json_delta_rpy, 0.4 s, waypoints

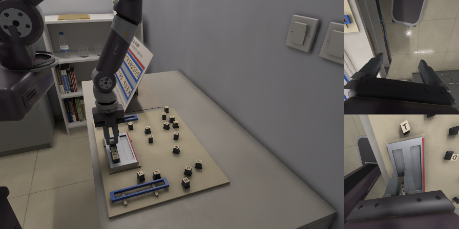R 114 -354 886, 0 1 -100, 27 -96 -1, 17. L 350 -16 1031, 0 0 -100, 0 100 0, 94. Base. Camera -559 -495 1381, 86 -8 -51, -9 -100 2

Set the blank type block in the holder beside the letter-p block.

{"right": {"position": {"x": -0.1, "y": 0.6, "z": -9.6}, "grip": 0.13}, "left": {"position": {"x": 0.0, "y": -0.1, "z": 0.0}, "rotation": {"roll": -0.1, "pitch": 0.0, "yaw": 0.0}}}
